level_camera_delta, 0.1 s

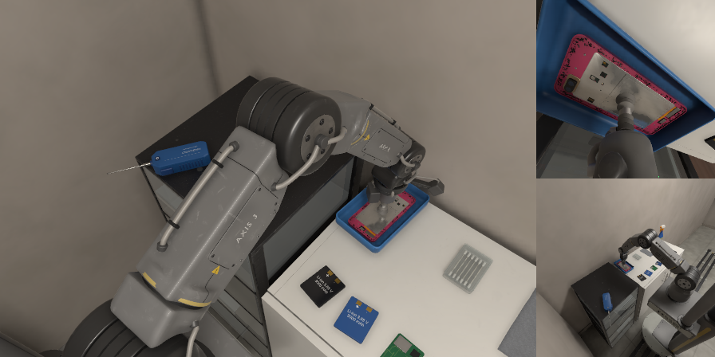R 208 800 518, 0 100 0, 4 0 -100, 0. Base. Camera 1611, -5 79 61, 100 6 0

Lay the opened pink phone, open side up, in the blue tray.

R499500499500500500540 B500500500
